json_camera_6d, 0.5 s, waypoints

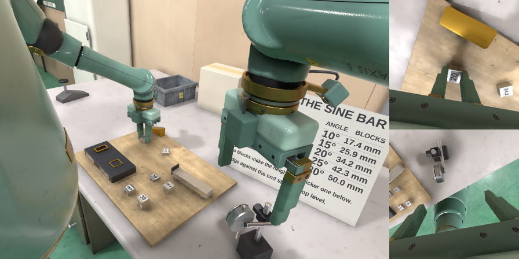R 76 74 341, -8 86 50, 45 48 -75, 110. L -183 28 890, -8 87 49, 85 31 -41, 23. Camera 514, 8 -86 -50
{"right": {"position": [0.076, 0.074, 0.341], "rotation": [0.889, -0.170, 0.425, 0.452, 0.478, -0.754], "gripper": 0.110}, "left": {"position": [-0.183, 0.028, 0.890], "rotation": [0.513, -0.388, 0.766, 0.854, 0.315, -0.414], "gripper": 0.023}}

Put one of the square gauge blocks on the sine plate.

{"right": {"position": [0.076, 0.074, 0.341], "rotation": [0.889, -0.170, 0.425, 0.452, 0.477, -0.754], "gripper": 0.110}, "left": {"position": [-0.188, 0.011, 0.854], "rotation": [0.723, -0.276, 0.633, 0.683, 0.422, -0.596], "gripper": 0.000}}
